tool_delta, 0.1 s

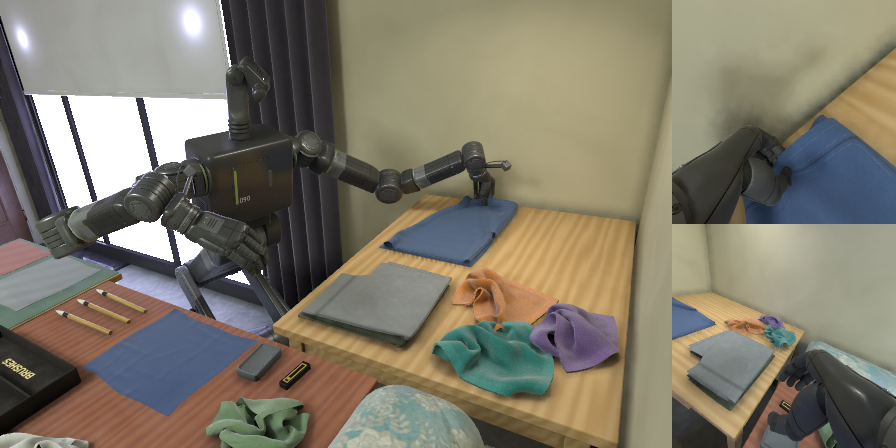R -203 422 826, 28 90 32, 91 -14 -39, 45, tips 15 17 124, 21 77 125, 4 77 125, -13 77 122, -28 79 109. L 485 618 1523, -2 100 -3, -59 -3 -81, 2, tips 17 -45 118, 20 -61 123, 4 -64 123, -13 -66 121, -28 -68 109. Base. Camera 1413, -3 40 92, 100 7 0

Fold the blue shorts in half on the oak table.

R500500500500500500501t500501500i500499500m500499500r500500500l500500500 L500502501500500500498t500495500i500507499m500503500r500506500l501504500 B500500500
